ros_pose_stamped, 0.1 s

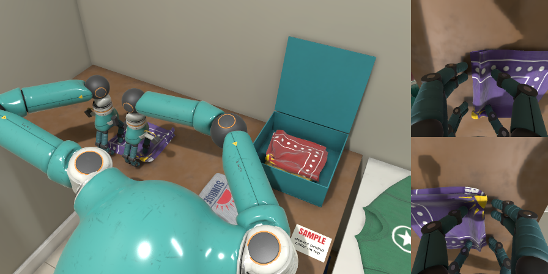R 348 295 22, 2 8 -100, -100 0 -2, 42, tips 0 -30 146, 12 29 147, -12 29 146. L 351 401 21, 2 -5 -100, 100 -1 2, 42, tips 0 30 145, 12 -29 147, -12 -29 147. Base. Camera -302 -306 897, 65 35 -68, 48 -88 0
right_pose: {position: {x: 0.3482, y: 0.2946, z: 0.0223}, orientation: {x: -0.708, y: 0.705, z: 0.023, w: 0.033}}
right_gripper: {position: 0.0421}
right_thumb: {thumb_x: 0.0000, thumb_y: -0.0302, thumb_z: 0.1456}
right_index: {index_x: 0.0115, index_y: 0.0292, index_z: 0.1471}
right_middle: {middle_x: -0.0115, middle_y: 0.0286, middle_z: 0.1464}
left_pose: {position: {x: 0.3510, y: 0.4011, z: 0.0214}, orientation: {x: 0.709, y: 0.705, z: -0.012, w: 0.025}}
left_gripper: {position: 0.0419}
left_thumb: {thumb_x: 0.0000, thumb_y: 0.0299, thumb_z: 0.1455}
left_index: {index_x: 0.0115, index_y: -0.0291, index_z: 0.1469}
left_middle: {middle_x: -0.0115, middle_y: -0.0290, middle_z: 0.1470}
base: {forward: 0.0000, left: 0.0000, turn_left: 0.000}

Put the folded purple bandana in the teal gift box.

right_pose: {position: {x: 0.3482, y: 0.2946, z: 0.0203}, orientation: {x: -0.708, y: 0.705, z: 0.023, w: 0.033}}
right_gripper: {position: 0.0422}
right_thumb: {thumb_x: 0.0000, thumb_y: -0.0302, thumb_z: 0.1449}
right_index: {index_x: 0.0115, index_y: 0.0291, index_z: 0.1471}
right_middle: {middle_x: -0.0115, middle_y: 0.0296, middle_z: 0.1464}
left_pose: {position: {x: 0.3510, y: 0.4011, z: 0.0203}, orientation: {x: 0.709, y: 0.705, z: -0.012, w: 0.025}}
left_gripper: {position: 0.0420}
left_thumb: {thumb_x: 0.0000, thumb_y: 0.0302, thumb_z: 0.1455}
left_index: {index_x: 0.0115, index_y: -0.0292, index_z: 0.1469}
left_middle: {middle_x: -0.0115, middle_y: -0.0290, middle_z: 0.1471}
